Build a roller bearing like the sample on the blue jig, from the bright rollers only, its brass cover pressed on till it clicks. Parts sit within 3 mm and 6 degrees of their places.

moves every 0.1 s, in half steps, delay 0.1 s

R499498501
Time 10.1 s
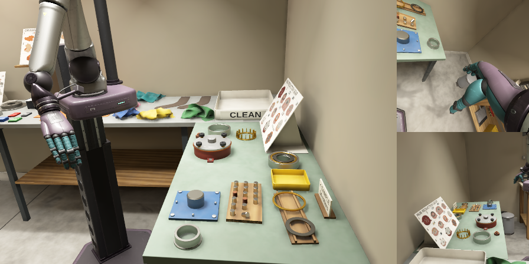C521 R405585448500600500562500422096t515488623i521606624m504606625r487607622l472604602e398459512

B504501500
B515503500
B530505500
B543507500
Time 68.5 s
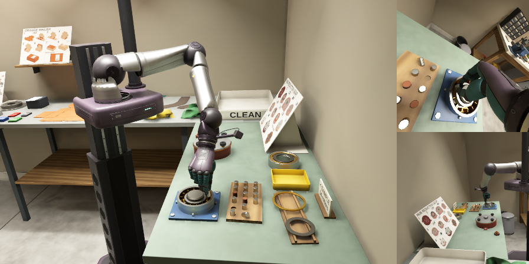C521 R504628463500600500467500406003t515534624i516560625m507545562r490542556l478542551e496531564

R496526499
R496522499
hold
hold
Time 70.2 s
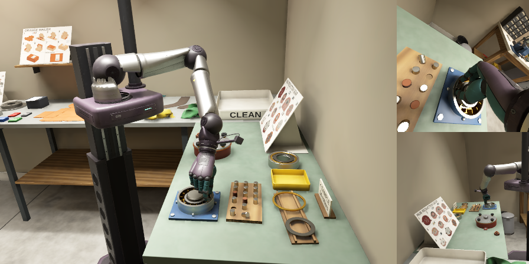C521 R505632463500600500468500405013t515527624i515567626m507542571r490541564l478540557e497533564

R541464507500470500500r500500502l500500502e494458506
R554484509500460500500m500501502e500458492
R559502509500454500500l501499502e506460477
R561518511500452497500l501499501e512462463
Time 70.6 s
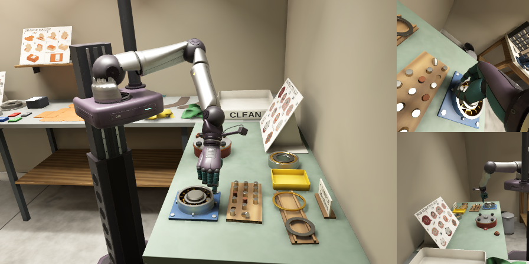C521 R512627464499600500485500401013t515527624i515567626m507543573r490541566l478540559e496527564

R561526511500454497500e516462451
R554530509499460499500
R544528508500468500500
R530524505500476500500
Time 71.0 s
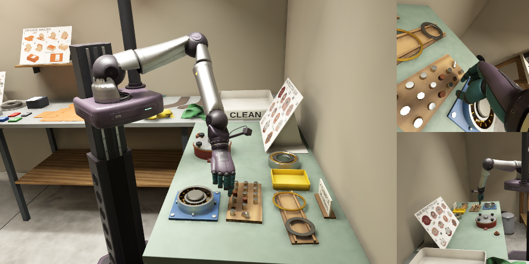C521 R523632466500600500512500401013t515527624i515567626m507543574r491541566l479539560e499521556

R517516503
R507510501500492497500
hold
hold
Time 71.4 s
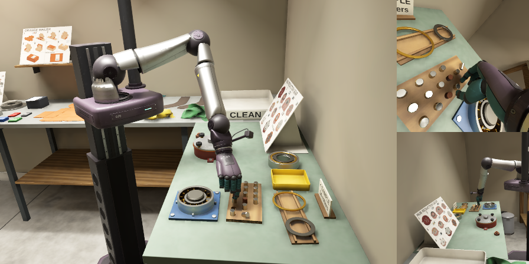C521 R526635466500600500521500402013t515527624i515567626m507543574r491541566l479539560e501518550

R497498500500500500500
R497498500
hold
hold
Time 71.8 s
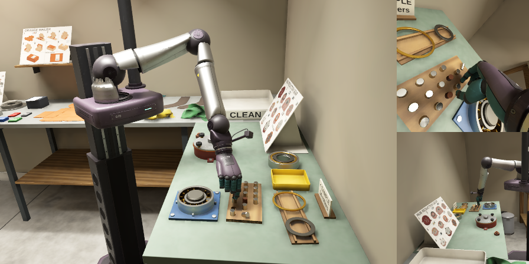C521 R526635466500600500521500402013t515527624i515567626m507543574r491541566l479539560e501517549

R497514497t500505500i500495500
R497526497
R497526497i500494500
Rt500504500i501494500
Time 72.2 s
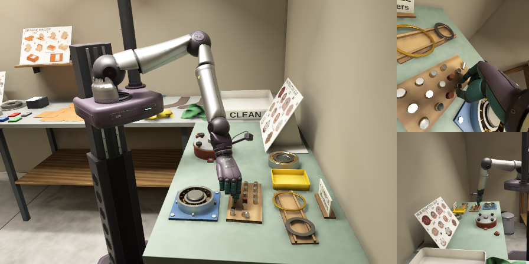C521 R526638466500600500521500402007t515531624i515563626m507543574r491541566l479539560e502519548

Rt500504500i501494500
R496494501t500501500i500497499
R493478501500502500500t501505498i501494497m500500499r500500499l500500499
R486456503500504500500t501509497i502490496m500500497r500500497l500500497
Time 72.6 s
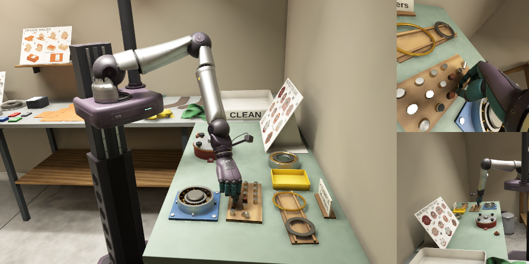C521 R526639466500600500521500402005t515531625i516559626m507543574r491541566l479539560e502520547

R460434505500514500500t501512496i502489496l501500497
R431424506500524500500m500500497r499500497
R402434512500534500500m500500497r499500497l501501497
R385452514500540500500m500500497
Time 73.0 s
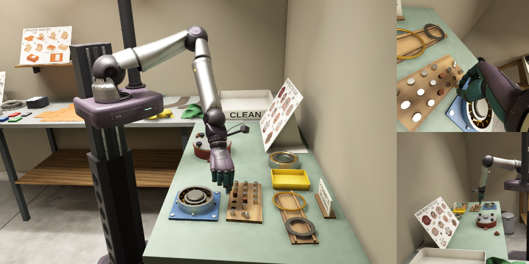C521 R519628467500600500512500401003t515533624i516559625m507543570r490540562l479539556e499515553

R377472514500544500500m500500497r500500497l500500498
R375488513500544500500m500500497r500501497l500500498
R380500511500542500500
R385510512500540500500t501509498i501491498m500500497r500501498l500501498
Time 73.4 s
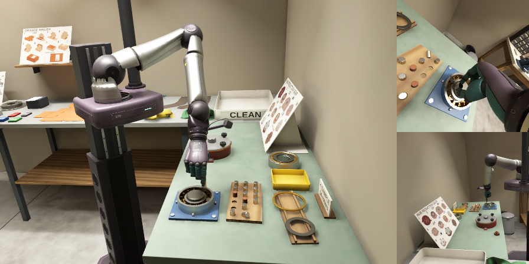C521 R498623469500600500486500401003t515533624i516559625m507544566r490541559l479540553e494513562

R408518509501532501500t501507498i501492498r500501498
R433520506501522501500t501506498i501494498m500501498l500501499e504526504
R463518502500512500500r500501499l500501500e504524504
R480514503500506500500m500501500r500501500e501522507
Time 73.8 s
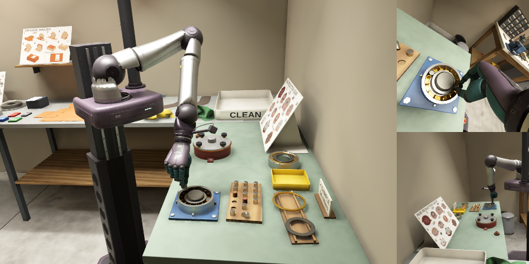C521 R484626471500600500468500405004t515532624i516559625m507544564r490542557l478541552e494515563

R490508501e501512501
Re500508503
Re500502500
R499500499
hold
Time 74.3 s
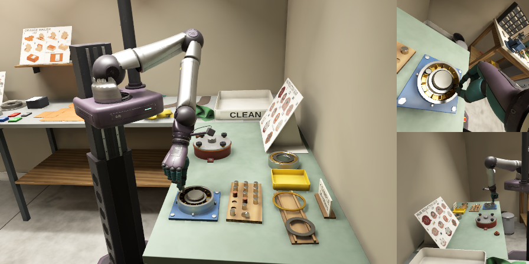C521 R482628471500600500467500406004t516533624i516559625m507545564r490543557l478541552e495518563

hold
hold
R497502497
R497506497
R497516497
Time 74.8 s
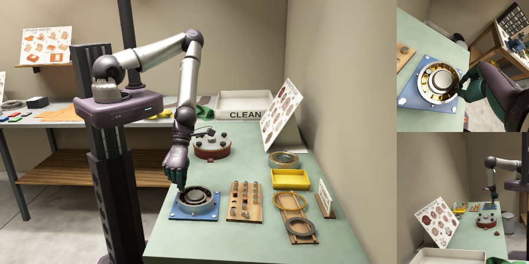C521 R482628471500600500467500406004t516533624i516559625m507545564r490543557l478541552e495518563

R499526499
R497524500
R497518500
hold
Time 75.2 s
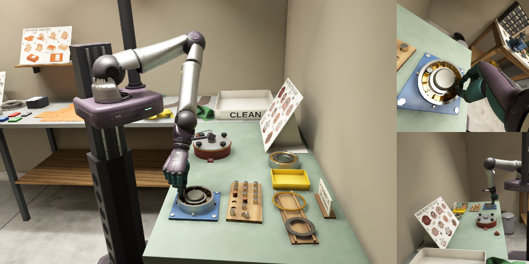C521 R482632470500600500467500406004t516533624i516559625m507545564r490543557l478541552e497520561

hold
hold
Rt501504499i501495499
Rt500501500i500498500
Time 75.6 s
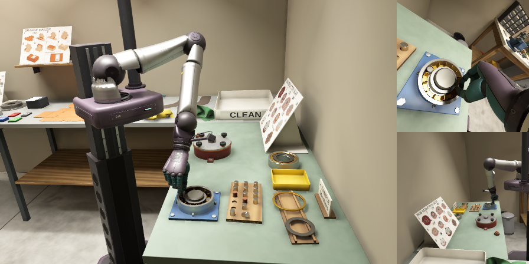C521 R482633470500600500467500406004t516533624i516559625m507545564r490543557l478541552e497520560

Rt500499500i500501500
Rt500497500i500503500
Rt500496500i500504500
Ri499505500
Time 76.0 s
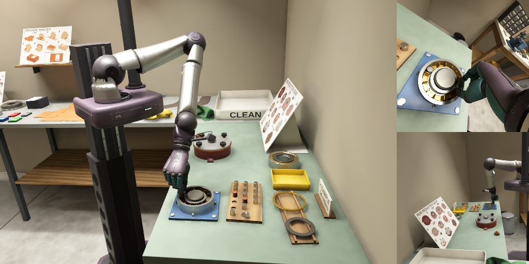C521 R482633470500600500467500406008t515530624i516562626m507545564r490543557l478541552e497520560

Rm500498503r500498503l501498502
hold
R497496500m500499503l500499502
R504480496500496500500i500501500r500500501
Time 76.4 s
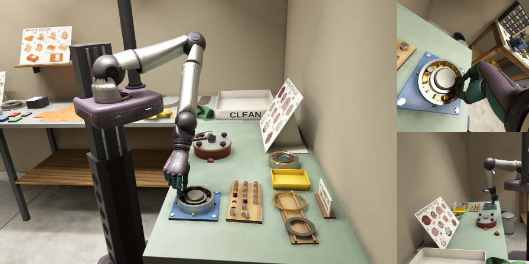C521 R482633470500600500467500406011t516528624i515565626m507543567r490541560l479539554e497520560

R517464489500490500500m500501502r500500501l500500501
R540458478500478500500m499501503r500500503l500500503
R558466465500466500500m499501504r500500504
R573480460500458500500r500500504l500500503
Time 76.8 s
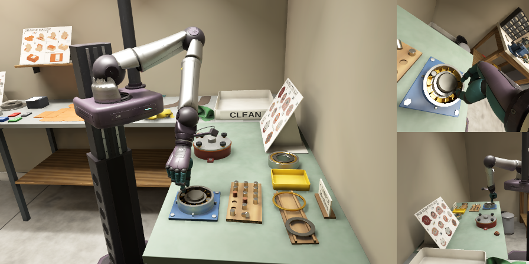C521 R487627468500600500474500403012t516528624i515566626m506544569r490541562l478539556e496516559

R578492454500456500500m500500502
R578500454500456500500t500499501m500500502r500500502l501500502
R580506456499456499500m500500502
R581512457499454499500m500500502
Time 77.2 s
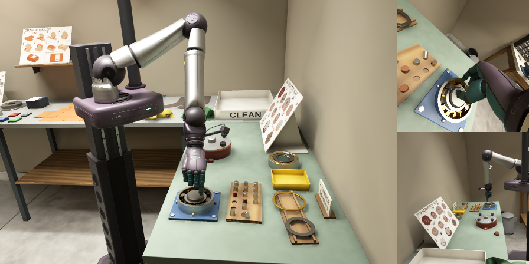C521 R501626461499600500500500400013t515527624i515567626m506544572r490541566l479539559e499503540

R581518457500454497500
R578524457500456497500
R574528458500460497500
R558528468499468499500
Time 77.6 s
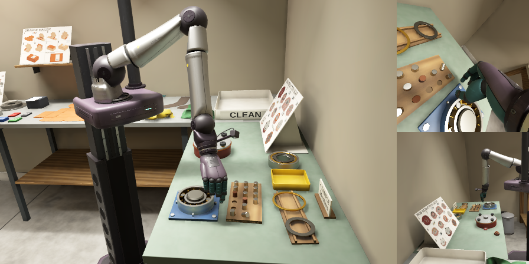C521 R517631452500600500530500405013t515527625i515567626m506544574r490541566l479539559e498499514

R543526478500476500500
R523520489500486500500
R510516493501492499500
hold
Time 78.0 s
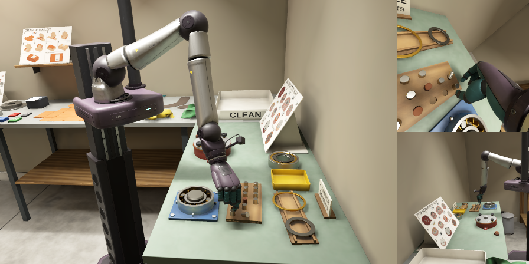C521 R523634449499600500540500409013t515527625i515567626m506544574r490541566l479539559e499502507

hold
hold
hold
R497514500t500507500i500494500
R500528500
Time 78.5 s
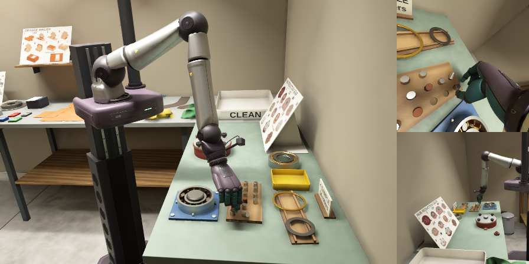C521 R523635449500600500541500409013t515527625i515567626m506544574r490541566l479539559e498502505

R500528500t499507500i500494500
Rt500506500i501494500
Rt500504499i500496499
R496494501t501508497i501493497m500500498r500500498l500500499
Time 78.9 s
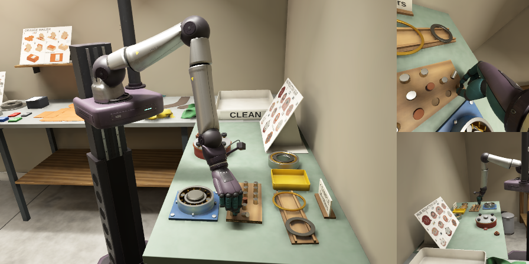C521 R524639449500600500541500409004t515533625i516561626m506544574r490541566l479539559e500506504

R493476504500502500500t501512495i501490496m500500497r500500497l500500497
R486452511500506500500m500500497
R466430534500516500500t501512497i502489497m500500497r500500497l501500497
R444424557500526500500m500500497r500500497
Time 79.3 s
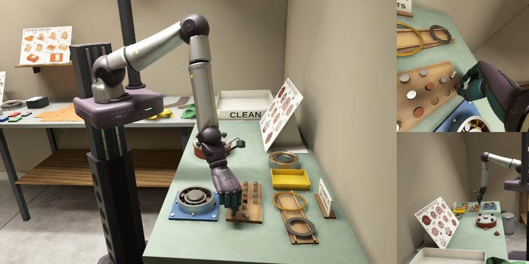C521 R523636449500600500540500408003t515534624i516560625m506544571r490540563l479540557e499503506

R426440578500536500500t501512496i502488496m500500497l501501498
R419464583500540500500m500500497r500500497l500500498
R429490570500534500500m500500497l500500498
R446508550500526500500m500500497r499501497l500500498
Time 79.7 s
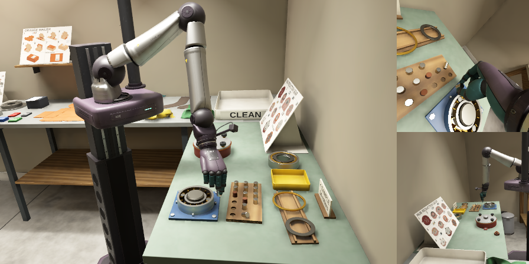C521 R512626461500600500523500403003t515534624i516560626m506544568r491540560l479540554e497495526

R467516529499516501500
R483514514m500500497r500501498l500501499
R491510506
hold
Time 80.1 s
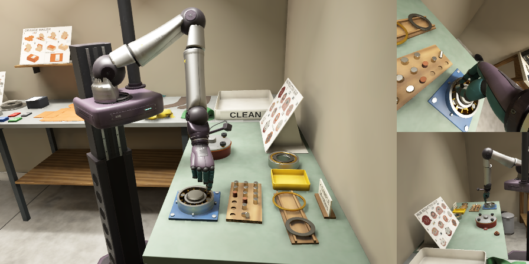C521 R505627468500600500511500401003t515534624i516559625m507544565r490541557l479540552e497499539

Rm500501499r499501499l500501499
hold
hold
R500502500
R501506499
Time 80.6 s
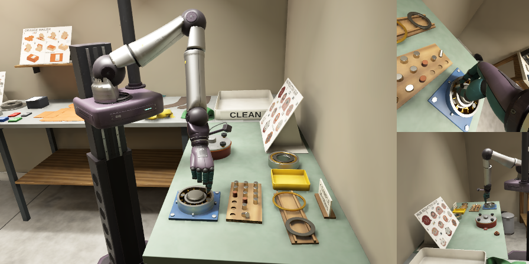C521 R505628468500600500510500401003t515534624i516559625m507545563r490542556l478542551e498500539

R501516499
R500524500
R499524501
R497518503
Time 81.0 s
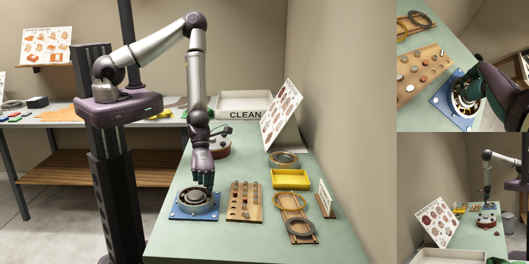C521 R506630468500600500511500401003t515534624i516559625m507545562r490542556l478542551e499502538

Rt503512496r500501499
R497502500
hold
hold
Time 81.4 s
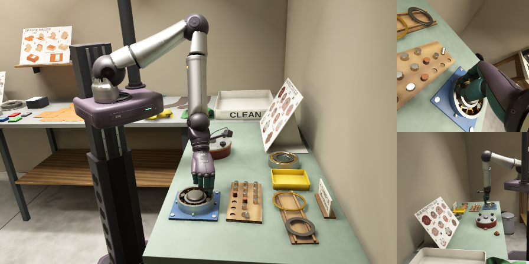C521 R505633468500600500511500401003t516534624i516560625m507545562r490543556l478542551e500504537

Rt501506498i501494498
Rt499500500i500500501
Rt500498500i500502500
Rt500496500i499503499
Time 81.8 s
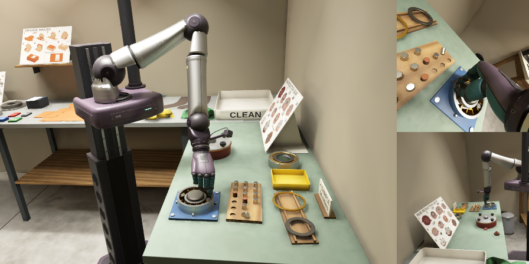C521 R506633468500600500511500401004t516534624i516561626m507545562r490543556l478542551e500504537

Rt500493500i499506499m500500502r500499502l500499501
Rt500493500m500497504r500498506l501497503
Rt501493500i500503500m500499505r500499504l500499504
Rm500499507r500497504l500499503
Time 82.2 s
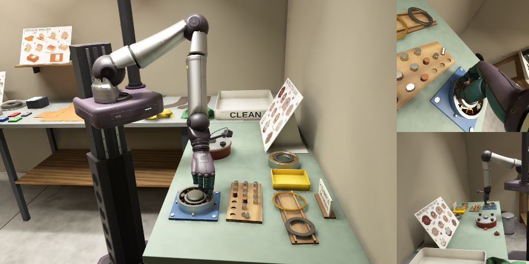C521 R505633468500600500511500401011t514529624i515566625m507544565r490541558l478540552e500504537

R501490504501498499500t501495501r500499505l500501504
R508478509501492499500t501498501i500499500m499500506r500500505l501499505
R521470516500482500500t501505500i500495499m499500503r500501503l501499503
R535472524500472500500t501511498i501491498m500500498r500501498l501500499
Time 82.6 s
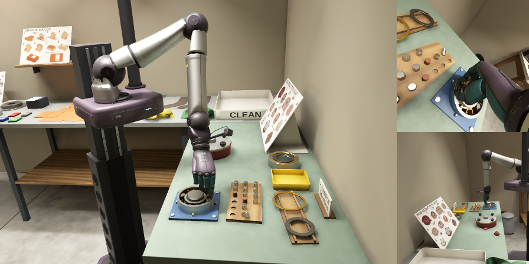C521 R506631468500600500512500401016t515524624i515567625m506543572r490540564l478540558e499502536

R549480533500464500500t500501500i500501500m500500501r500500501l500500501
R556492537500460500500
R558502539499458499500
R558508539499458499500
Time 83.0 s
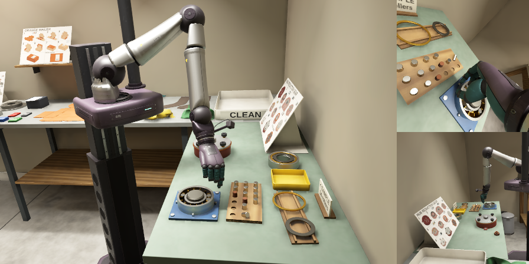C521 R515628474499600500534500406012t515528624i515566625m506543574r490540566l478539559e496496534

R556514537501458499500
R553522537501460499500
R544526530501466499500
R532526524500474500500
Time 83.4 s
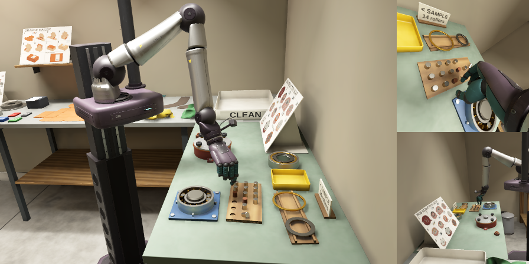C521 R524630480500600500554500416013t515527624i515566625m506543574r490540566l478539560e497496530

R521520516500482500500
R508516509
R503510503
hold
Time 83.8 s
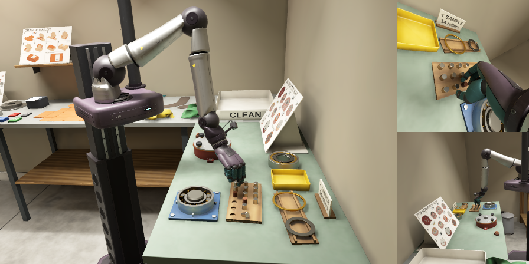C521 R529635483499600500564500423013t515527624i515566625m506543574r490540566l478539560e499499527

hold
R497500500
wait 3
R497512500t500505500i500497500
R497524500
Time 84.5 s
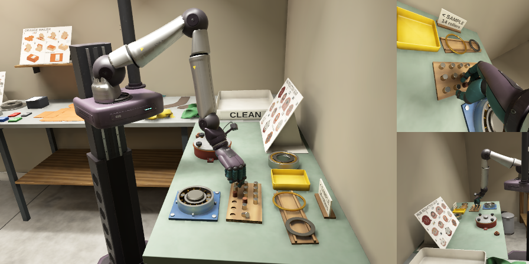C521 R530636483500600500564500423013t515527624i515566625m506543574r490540566l478539560e499500526

R497524500t500505500i500496500
Rt500504500i500496500
Rt500504500i500496500
R497496500t500504500i500496500
